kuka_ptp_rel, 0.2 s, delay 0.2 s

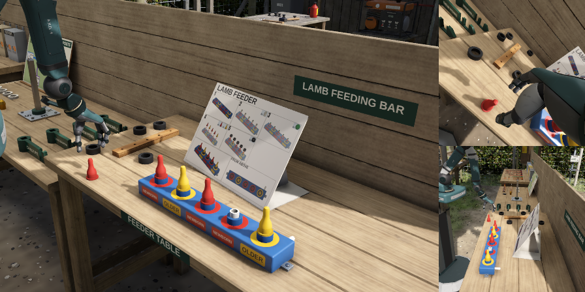R joints -23 30 145 -26 0, 388 152 119, -9 -4 -99, 92 39 -10, 65, tips 15 7 124, 24 87 126, 7 87 126. Torso joints 768. Base. Camera 168 -1169 698, 42 81 -41, 89 -45 1

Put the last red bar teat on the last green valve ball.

PTP_REL {A1 -0.08, A2 0.69, A3 -0.20, A4 -0.45, A5 -0.55}
GRIP(65.1)
